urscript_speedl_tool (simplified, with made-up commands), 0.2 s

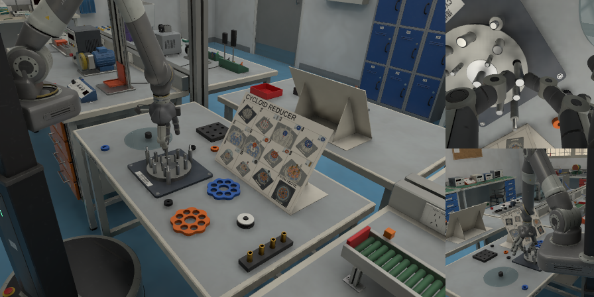R -209 629 1175, 0 100 6, 5 -6 100, 8, tips 0 -17 176, 30 94 176, 0 14 178, -30 95 176. Base. Camera 722, 1 48 87, 100 -2 0

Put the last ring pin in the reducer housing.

speedl(in_tool([0.001, -0.002, 0.014, -0.05, 0.02, 0.00]), a=5)
rq_move(255)
set_thumb([0.000, 0.000, 0.000])
set_index([0.000, 0.000, 0.000])
set_middle([0.000, 0.000, 0.000])
set_ring([0.000, 0.000, 0.000])
set_base([0.000, 0.000, 0.00])
